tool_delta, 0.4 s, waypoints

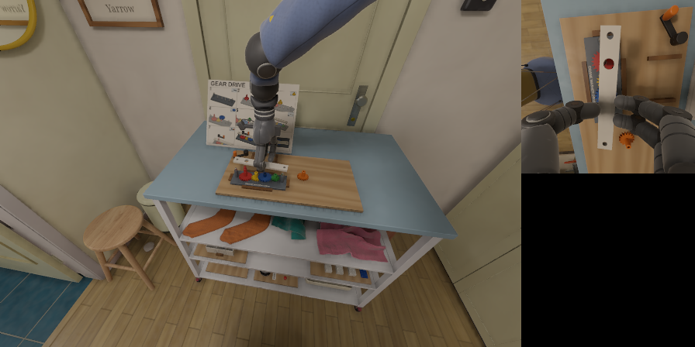R 14 430 540, 2 100 -1, 30 0 96, 19, tips 0 -23 159, 15 18 160, -15 18 160. Base. Camera 526, 0 66 75, 100 0 0

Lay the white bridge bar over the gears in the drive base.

R502499500500500487485t500506497i500495498m500497499 B500501500
